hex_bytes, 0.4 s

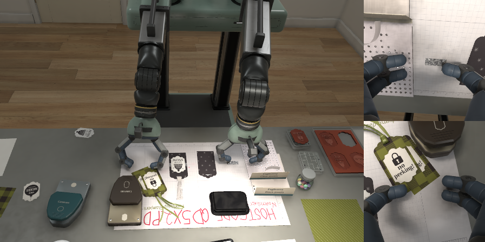R -86 693 536, -6 84 -54, -100 -2 8, 47, tips 0 -33 130, 12 31 130, -12 32 130. L 194 686 569, 3 100 0, -100 3 -5, 48, tips 0 34 132, 12 -32 131, -12 -32 131. Camera 703, 3 69 73, 100 -4 0

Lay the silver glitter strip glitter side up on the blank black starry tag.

8007FE80080080080092180080080080080080080080080080785485F8008008009E18007EC7E1800800800800800800
